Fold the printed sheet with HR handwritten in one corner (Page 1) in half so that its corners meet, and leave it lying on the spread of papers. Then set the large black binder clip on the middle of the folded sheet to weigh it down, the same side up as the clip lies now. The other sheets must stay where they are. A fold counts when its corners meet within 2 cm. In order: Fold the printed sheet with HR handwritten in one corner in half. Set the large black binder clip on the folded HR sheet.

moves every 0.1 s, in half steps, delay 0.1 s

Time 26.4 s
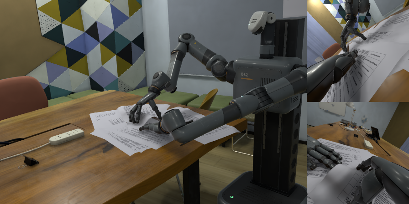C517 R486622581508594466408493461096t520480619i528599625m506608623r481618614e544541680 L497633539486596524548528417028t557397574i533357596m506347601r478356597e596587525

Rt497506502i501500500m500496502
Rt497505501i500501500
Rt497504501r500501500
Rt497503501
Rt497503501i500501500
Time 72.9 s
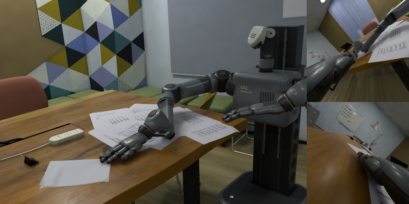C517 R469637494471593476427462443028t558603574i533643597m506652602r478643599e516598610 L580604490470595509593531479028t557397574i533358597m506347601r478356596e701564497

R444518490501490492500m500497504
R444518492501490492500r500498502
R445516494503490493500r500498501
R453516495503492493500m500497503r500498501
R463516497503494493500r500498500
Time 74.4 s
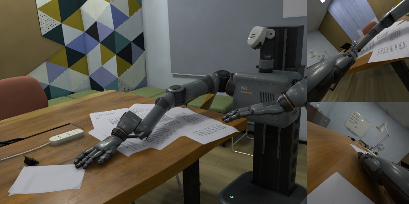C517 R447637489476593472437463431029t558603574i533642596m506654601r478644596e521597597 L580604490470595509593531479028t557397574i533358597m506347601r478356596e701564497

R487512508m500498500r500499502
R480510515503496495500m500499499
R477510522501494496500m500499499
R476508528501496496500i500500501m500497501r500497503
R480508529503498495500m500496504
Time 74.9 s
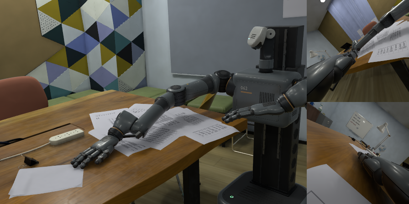C517 R443638491478593471440463429029t558603574i533643595m506654598r478646595e521597596 L580604490470595509593531479028t557397574i533358597m506347601r478356596e701564497

R489508522i500499502m500495504r501496504
R496508517m500496504r501496505
R502508514501504496500m500496505
R506510511501506496500i500499501e491496522
R508510511503508495500m500497505r501496505e493490519
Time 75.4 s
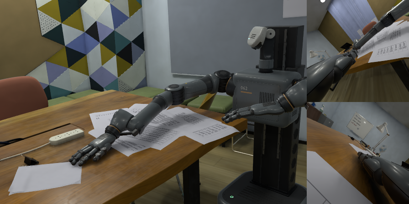C517 R441638496478593471441463428029t558603574i533643596m506653599r478645596e519596600 L580604490470595509593531479028t557397574i533358597m506347601r478356596e701564497

R507510509503508495500i500499501m500495507e494494513
R507510507501508496500m500494507r501495505e496500515
R507510507501508496500m500496506e496506511
R505512507e497504507
Ri500500499
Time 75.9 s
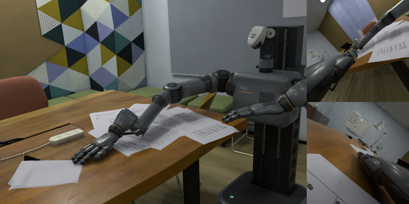C517 R443637497476593472436463432028t558603574i533642597m506653601r478644597e517596605 L580604490470595509593531479028t557397574i533358597m506347601r478356596e701564497

hold
hold
hold
hold
Rm500495505r501496505
R500512500503502495500
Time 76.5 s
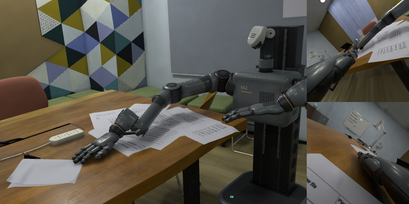C517 R443637498476593472436463432029t558603574i533642596m506653601r478644597e517596605 L580604490470595509593531479028t557397574i533358597m506347601r478356596e701564497

R499512492503506495500
R497512482503510495500
R494514473503512493500
R491516469503514493500
R492518471503516493500 L498502498
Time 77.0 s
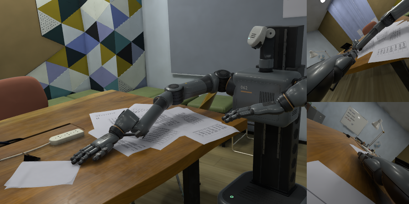C517 R442637494475593473432463436028t558603574i533642596m506653602r478644597e520596599 L580604490470595509593531479028t557397574i533358597m506347601r478356596e701564497

R497518478503516493500
R505518495
R512514510503504495500
R512514512503508493500
R513512504503512493500m500494506
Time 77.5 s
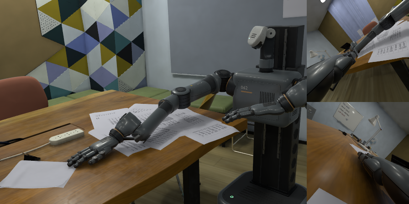C517 R441637490472593476426463444029t558603574i533642596m506654600r478645596e525598590 L580604490470595509593531479028t557397574i533358597m506347601r478356596e701564497

R512514498503514493500
R512514496503514493500 L500502498
R510514497501514494500m500494507r501494506
R510514497501516494500
R510514499501516494500
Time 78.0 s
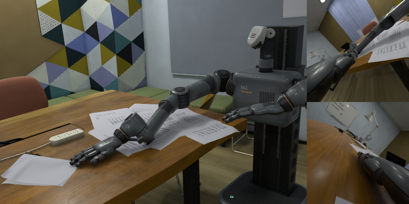C517 R444637489469593479420463452029t558603574i533642596m506654600r478645596e525598589 L580604490470595509593531479028t557397574i533358597m506347601r478356596e701564497

R510514499501514494500m500493507
R510514501503512493500
R510514501503512493500m500493507
R508516501501508494500m500493508
Rr501494506
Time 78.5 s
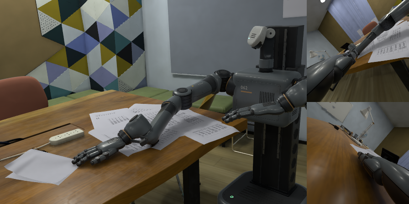C517 R446637489467593483415463462029t558603574i533642596m506653600r478645596e528598586 L580604490470595509593531479028t557397574i533358597m506347601r478356596e701564497

hold
R501514504r501494507
hold
Rm500492508
hold
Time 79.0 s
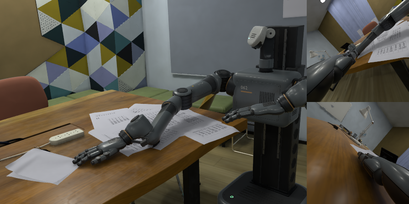C517 R447637489466593483415462463029t558603574i533642596m506653601r478644597e528598586 L580604490470595509593531479028t557397574i533358597m506347601r478356596e701564497

R500516502501502492500
hold
hold
hold
hold
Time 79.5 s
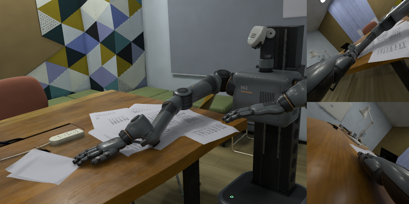C517 R447637489466593483415462463028t558603574i533642596m506653601r478644597e528598585 L580604490470595509593531479028t557397574i533358597m506347601r478356596e701564497

Rm500493508
hold
R499516506501500492500
R494516511501496492500
R488516516501494492500
R483516521501496492500r501495505
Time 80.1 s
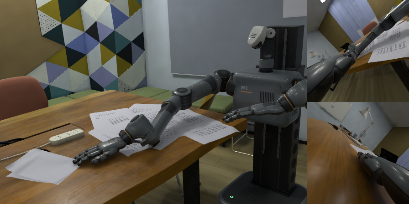C517 R446637489466593483416462462028t558603574i533642596m506653602r478644598e527598587 L581604490470595509593531479028t557397574i533358597m506347601r478356596e701564497

R485518518
R493518507501506492500m500493506
R500518498501510492500r501496504
R505518495501514492500m500494506
R509518495501516490500
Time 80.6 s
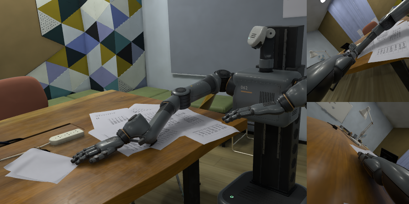C517 R444637490466592483416462462028t558603574i533642596m506652602r478644598e527598587 L580604490470595509593531479028t557397574i533358597m506347601r478356596e701564497

R512516496501516492500
R514516498501514492500
R514516498501512492500
R516516500501512492500m500492508
R518516499501512492500
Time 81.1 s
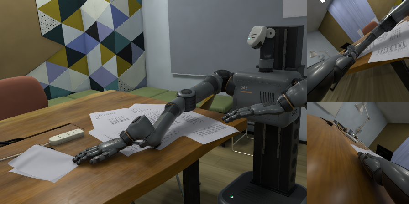C517 R447637489465593487412462472029t558603574i533642596m506654600r478645596e532599580 L580604490470595509593531479028t557397574i533358597m506347601r478356596e701564497

R516516500501512492500m500492509
R516516500501510492500r501494507
R514516500499508492500m500491509
hold
Rm500491509
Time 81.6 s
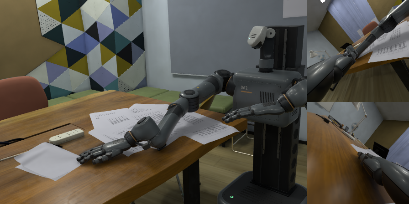C517 R450637489464593490409462480029t558603574i533642596m506654600r478645596e535599578 L580604490470595509593531479028t557397574i533358597m506347601r478356596e701564497

R505518503m500491509
Rr501493507
Rm500491510
hold
hold
